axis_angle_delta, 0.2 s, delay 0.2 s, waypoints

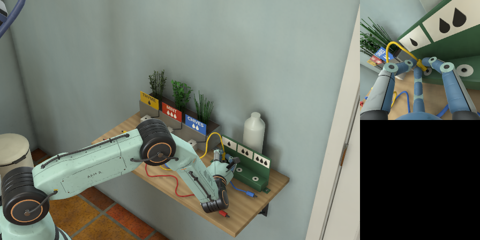R 681 86 58, 63 77 -14, 21 -34 -92, 12, tips 0 -16 148, 15 5 147, -9 0 143. Base. Camera -115 -1028 1290, 38 69 -62, 87 -49 0

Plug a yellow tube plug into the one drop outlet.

position: -0.1 -0.2 -1.1; rotation: 0.05 0.94 -0.34 0.5; gripper: 0.1; thumb: 0.0 2.4 -1.4; index: -2.9 -1.3 -2.1; middle: 2.0 -0.6 -1.4
base: 0.0 0.0 0.0
